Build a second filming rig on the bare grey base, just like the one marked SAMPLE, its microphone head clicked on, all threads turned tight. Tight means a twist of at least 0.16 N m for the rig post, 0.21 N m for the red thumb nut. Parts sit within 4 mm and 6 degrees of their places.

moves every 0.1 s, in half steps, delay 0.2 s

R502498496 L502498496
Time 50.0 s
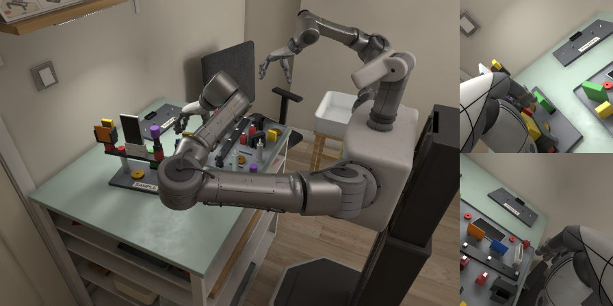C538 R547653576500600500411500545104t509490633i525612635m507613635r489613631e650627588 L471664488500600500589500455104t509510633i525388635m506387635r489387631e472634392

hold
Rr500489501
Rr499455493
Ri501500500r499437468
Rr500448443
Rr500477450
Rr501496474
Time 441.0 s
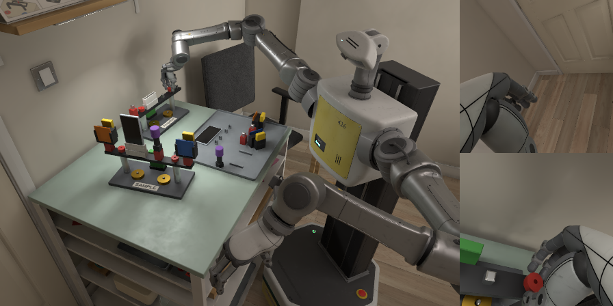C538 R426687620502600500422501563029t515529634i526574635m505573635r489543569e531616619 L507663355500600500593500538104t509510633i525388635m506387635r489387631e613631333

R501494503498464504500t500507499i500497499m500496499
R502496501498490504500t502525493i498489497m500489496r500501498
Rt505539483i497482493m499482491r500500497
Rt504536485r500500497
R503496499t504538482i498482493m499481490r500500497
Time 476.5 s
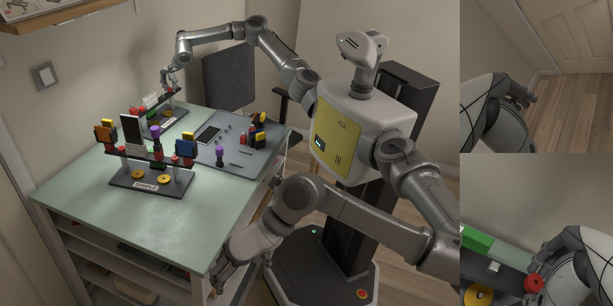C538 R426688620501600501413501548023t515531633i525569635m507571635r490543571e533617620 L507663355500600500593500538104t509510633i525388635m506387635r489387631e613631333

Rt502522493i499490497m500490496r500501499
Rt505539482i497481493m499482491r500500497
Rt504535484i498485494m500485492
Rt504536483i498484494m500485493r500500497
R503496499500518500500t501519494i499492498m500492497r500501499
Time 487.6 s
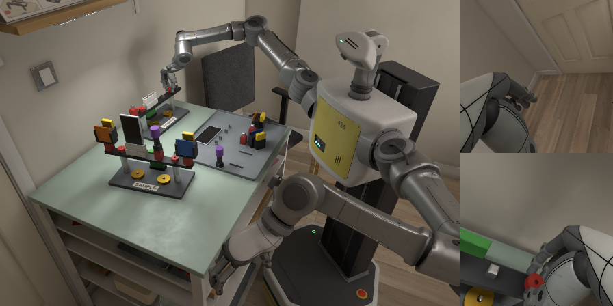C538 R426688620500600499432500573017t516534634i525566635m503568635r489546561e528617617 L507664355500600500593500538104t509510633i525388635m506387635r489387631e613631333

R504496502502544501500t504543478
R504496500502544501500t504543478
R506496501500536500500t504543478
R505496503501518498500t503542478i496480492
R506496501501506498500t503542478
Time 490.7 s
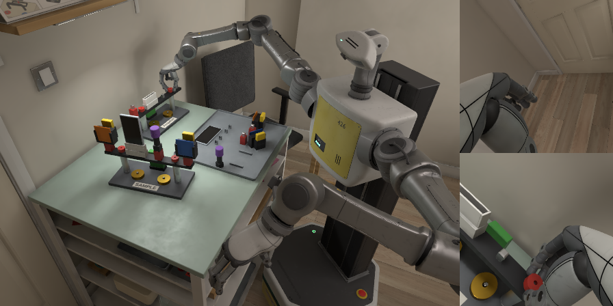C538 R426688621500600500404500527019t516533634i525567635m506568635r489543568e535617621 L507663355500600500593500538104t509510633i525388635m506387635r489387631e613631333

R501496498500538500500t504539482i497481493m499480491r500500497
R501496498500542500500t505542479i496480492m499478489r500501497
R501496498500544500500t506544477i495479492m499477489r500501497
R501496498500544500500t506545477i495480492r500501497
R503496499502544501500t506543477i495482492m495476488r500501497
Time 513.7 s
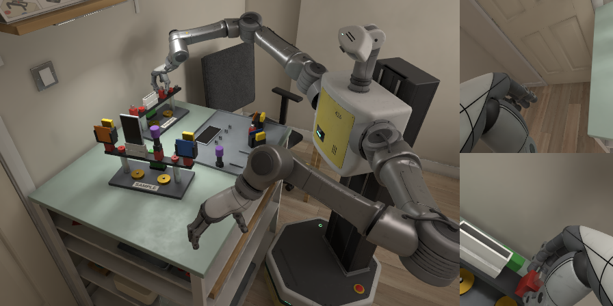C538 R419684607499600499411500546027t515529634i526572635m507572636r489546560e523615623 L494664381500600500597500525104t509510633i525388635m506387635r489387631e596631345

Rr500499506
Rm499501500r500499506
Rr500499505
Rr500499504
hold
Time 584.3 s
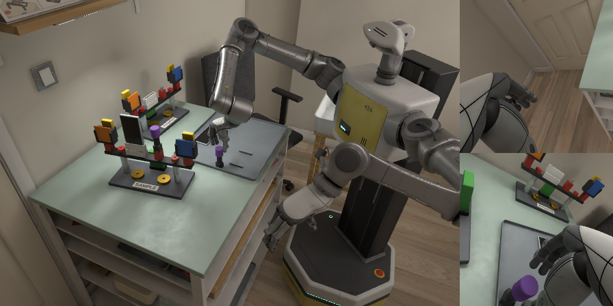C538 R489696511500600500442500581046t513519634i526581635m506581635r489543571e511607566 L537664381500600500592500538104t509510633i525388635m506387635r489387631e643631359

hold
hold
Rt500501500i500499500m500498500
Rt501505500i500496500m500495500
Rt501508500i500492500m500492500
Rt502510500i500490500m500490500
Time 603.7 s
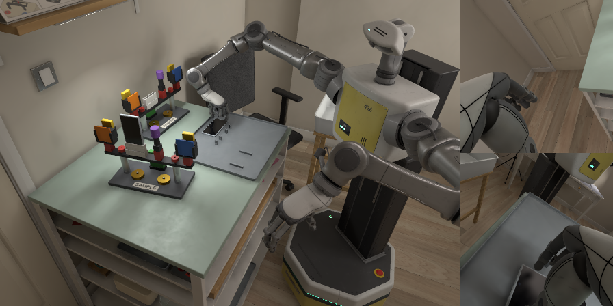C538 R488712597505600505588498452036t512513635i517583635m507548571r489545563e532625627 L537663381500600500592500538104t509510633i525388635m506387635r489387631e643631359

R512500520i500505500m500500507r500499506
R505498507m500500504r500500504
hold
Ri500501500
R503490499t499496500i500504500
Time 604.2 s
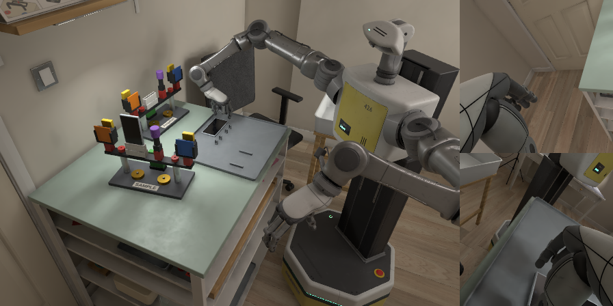C538 R490713601505600505588498452040t512512634i516589635m507547580r489544571e534624630 L537663381500600500592500538104t509510633i525388635m506387635r489387631e643631359

R503480499t499493500i500508500
R503482499t499492500i500508500
hold
hold
hold
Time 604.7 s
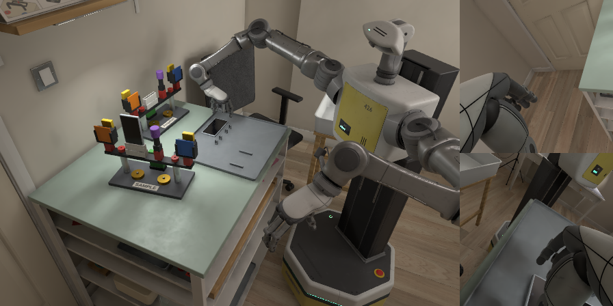C538 R490710601505600505588498452053t511504634i516598635m507547580r489544571e535624630 L537663381500600500592500538104t509510633i525388635m506387635r489387631e643631359

hold
Rt500497500i500504499m500500502
Rt498485499i502518494m499509515r500501509
Rt496472493i505529487m498538538r498515535
Rt496466485i507535481m498575534r496559548
Rt497473483i506523486m500583513r497589528
Ri504515489m502556494r501581500
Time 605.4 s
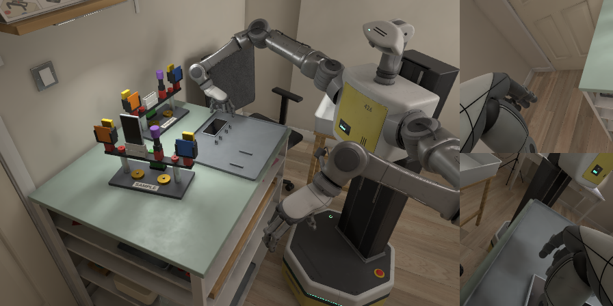C538 R490710601505600506588498452104t507477627i521628623m504584619r487561610e535624630 L537663381500600500592500538104t509510633i525388635m506387635r489387631e643631359

Rm502525491r503543487
Rt499486490r503515491
hold
Rt500497497
hold
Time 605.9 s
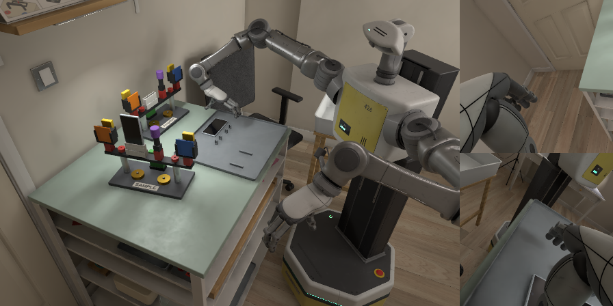C538 R490710601505600505588498452104t506463617i525642612m506642613r489642609e535624630 L537663381500600500592500538104t509510633i525388635m506387635r489387631e643631359

hold
R501496498500492500500
R499494493499480502500i500498501m500499501r500500501
R494492485499464502500t500502502i500496504m500496504r500496504
R491492479499450502500i500498501m500499500
R489492478497440501500t500500499m500499500r500499500
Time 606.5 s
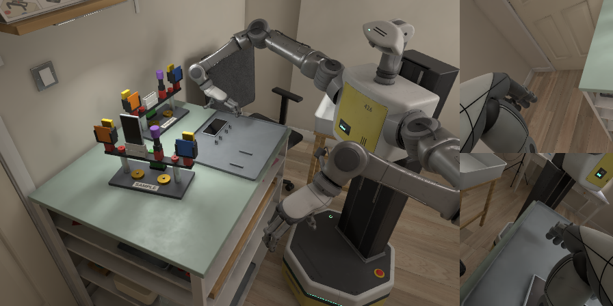C538 R490710600504600505592499461104t506461615i525641613m507642613r489643609e533623628 L537663381500600500592500538104t509510633i525388635m506387635r489387631e643631359

R488494475497434501500t500501500i500499502m500498502r500499501
R488496475497432501500i500499501m500499501e467490457
R488498475497432501500i500501500r500501500
R488500475499434502500i500499500m500499500r500500501
R487502474499434502500i500499501m500499501
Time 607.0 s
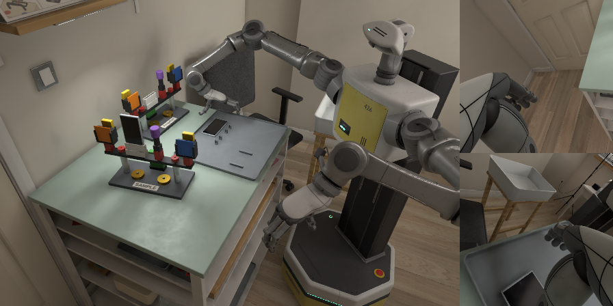C538 R486709594500600503598499519104t506463616i525639615m506639616r489639612e526621619 L537664381500600500592500538104t509510633i525388635m506387635r489387631e643631359

R486504476498432499500r500499501
R487504477498432499500
R487504477498438499500
R489506478498442499500
R493506483500454500500e490492481
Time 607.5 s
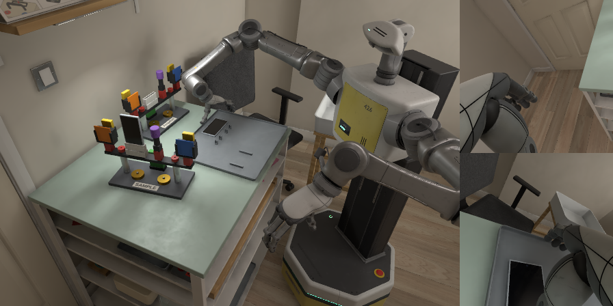C538 R482710588499600501568500573104t506463616i525638616m506638616r489639613e522619613 L537664381500600500592500538104t509510633i525388635m506387635r489387631e643631359

R495504488500468500500e493492484
R498500495500482500500
R501500498
hold
hold
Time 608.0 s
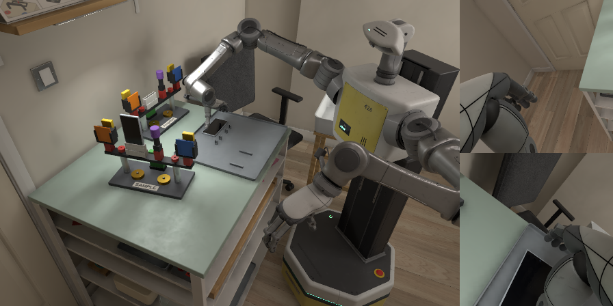C538 R480711584500600500542500591104t506463616i525638616m506638616r489639613e522618611 L537664381500600500592500538104t509510633i525388635m506387635r489387631e643631359

hold
R502498501
hold
R501498503
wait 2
R502516501
R503532499
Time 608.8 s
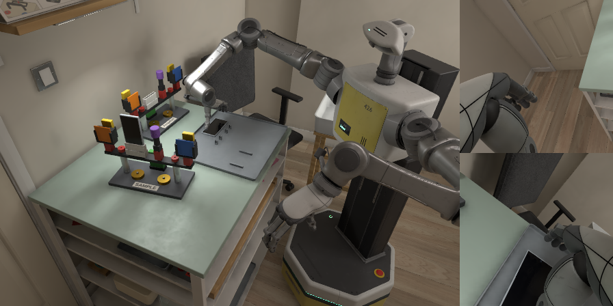C538 R480712585500600500542500591104t506463616i525638616m506638616r489639613e522618611 L537664381500600500592500538104t509510633i525388635m506387635r489387631e643631359

R503536499
R502530501
R504518502
hold
hold
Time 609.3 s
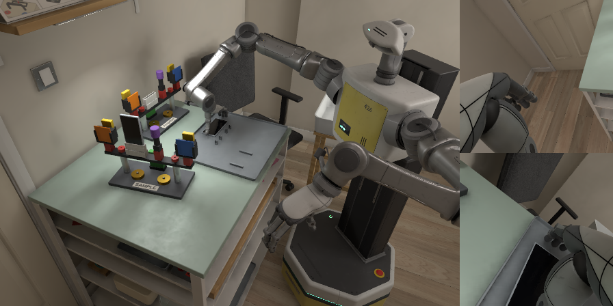C538 R480720585500600500542500591104t506463616i525638616m506638616r489639613e519622610 L537664381500600500592500538104t509510633i525388635m506387635r489387631e643631359

Rt500502501i500498501m500499501r500497502
Rt500505505i500495505m500495505r500494505
Rt500507508i500492508m500492508r500491508
Rt501511508i500490509m500490509r500490508
Rt501506504i500494504m500495504r500495504
Rt500502502i500494504m500494504r500496503
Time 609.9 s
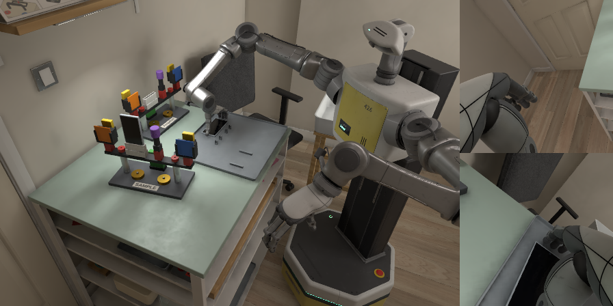C538 R480720585500600500542500591104t506469623i525632622m506632623r489632619e520622610 L537664381500600500592500538104t509510633i525388635m506387635r489387631e643631359

Rt499501501i500497501m500499500r500495503
Rt499503501i500497501
R504500502t499501500i500496501m500498499r500498501
R511498508t499503501
R520498518t499503501
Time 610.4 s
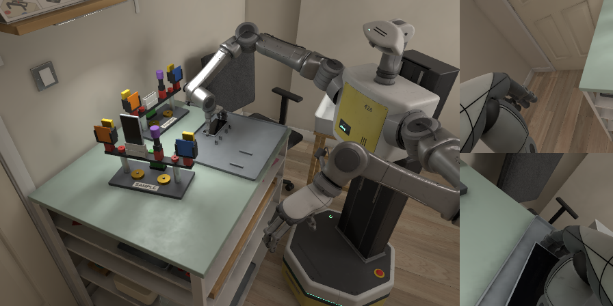C538 R480719585500600500542500591104t507472625i525628625m506629625r489627623e519622610 L537664381500600500592500538104t509510633i525388635m506387635r489387631e643631359

R526498523
R528498524
R527498522
R523498520t499501500m500498501
R514498512
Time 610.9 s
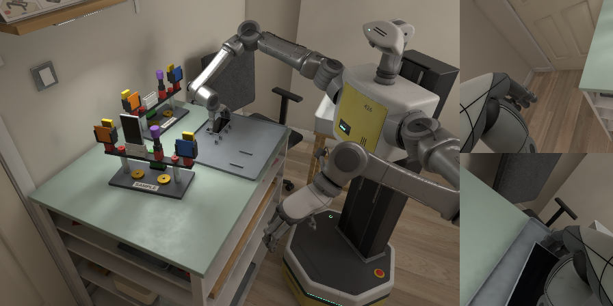C538 R485719589500600500542500591104t507473625i525628624m507629624r489627623e524620615 L537663381500600500592500538104t509510633i525388635m506387635r489387631e643631359

Rt499501501i500497502
Rt499500500i500499500m500499500r500499500
Ri500500499m500500499r500501500
Rt500500499i500501499m500501499r500501499
Rt500499499i500502499m500502499r500501499
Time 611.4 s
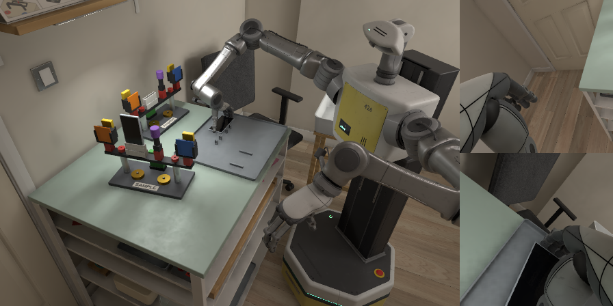C538 R487719591500600500542500591104t507472625i525629624m507629624r489627623e525620617 L537664381500600500592500538104t509510633i525388635m506387635r489387631e643631359

Rt500497499i500502499m500502499r500501499
Rt499494496i500503497m500503497r500503497
Rt500492492i500506494m500506494r500508493
Rt500493493i500507494m500506494r500510491
Rt500496495
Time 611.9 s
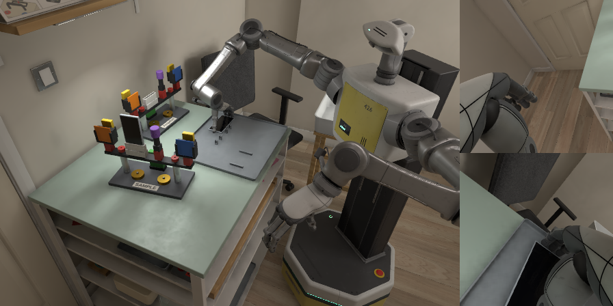C538 R487719591500600500542500591104t506469623i525632621m507633621r489631620e525620617 L537664381500600500592500538104t509510633i525388635m506387635r489387631e643631359

hold
Rm500501500r500500499
R502496501
R502482501
R503468499
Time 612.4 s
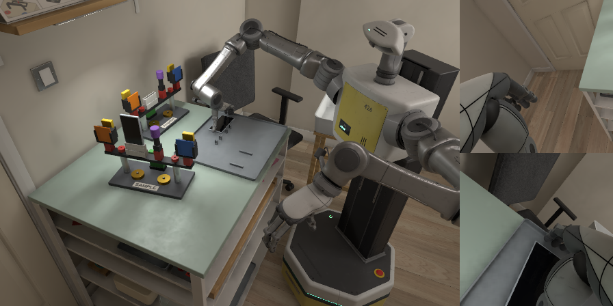C538 R487719591500600500542500591104t506463617i525638616m507639617r489639612e525620617 L537664381500600500592500538104t509510633i525388635m506387635r489387631e643631359

R503464499
R502468501e504484497
R502480501
hold
hold
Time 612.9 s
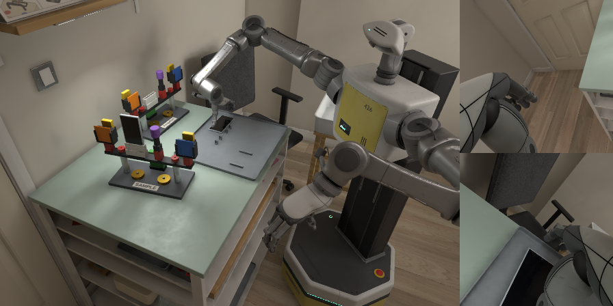C538 R487712591500600500542500591104t506463617i525638616m507639617r489639612e527616618 L537663381500600500592500538104t509510633i525388635m506387635r489387631e643631359

hold
Ri499499501m500499500
Rt500505505i496493507m499479506r499491505
Rt501514511i493484513m498439501r498457511
Rt502520514i493476516m499420481r499417489
Rt502520511i495481511m501437460r501420458
Rt502513506m501469464r500454452
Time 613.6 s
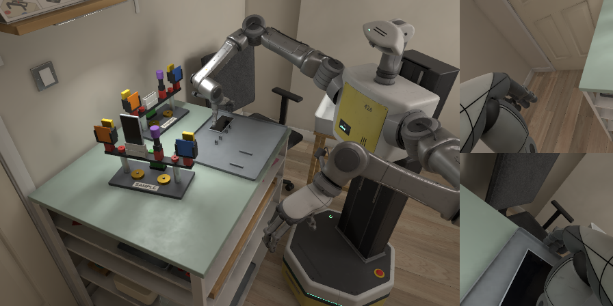C538 R487712591500600500542500591104t507473625i520628626m505594622r488609622e527616618 L537664381500600500592500538104t509510633i525388635m506387635r489387631e643631359

hold
Rm501498494
Rr501499496
R502496501500506500500r501500498
R505494503500518500500
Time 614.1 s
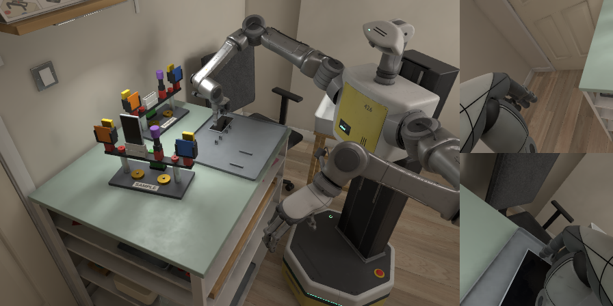C538 R487712591500600500542500591074t509490633i516613634m507547581r489544573e527616618 L537664381500600500592500538104t509510633i525388635m506387635r489387631e643631359

R508492507500534500500t501505501i500497501
R508490511500548500500t501507501i500493501
R509488512501558498500i500490501
R511490513501564498500t501504500i500495500
R511492513500566500500t501503500i500496500
